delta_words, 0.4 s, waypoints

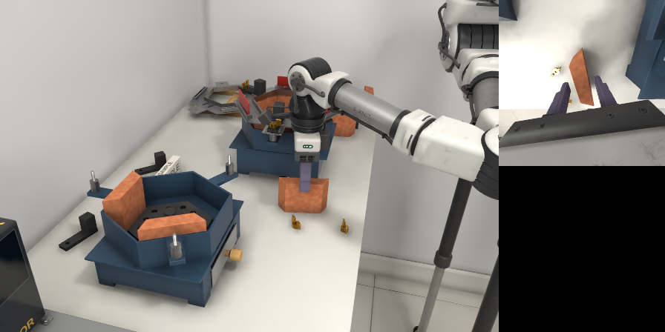R 113 510 833, 1 100 0, 7 0 100, 46. Base. Camera 1369, 0 50 87, 100 0 0

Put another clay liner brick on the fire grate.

R down 11 tipaway 0 B500500500
